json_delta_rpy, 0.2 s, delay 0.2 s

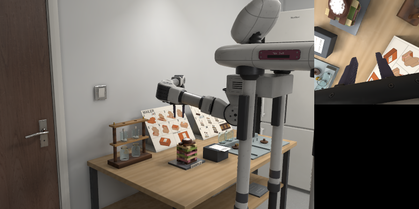R 756 -206 1042, 0 0 -100, 79 61 0, 41. Base. Camera -401 1156 1419, 69 -70 -17, -71 -70 -1

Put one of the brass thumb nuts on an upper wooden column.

{"arm": {"position": {"x": -21.7, "y": -39.8, "z": -15.7}, "rotation": {"roll": -0.3, "pitch": 0.2, "yaw": 5.5}}}
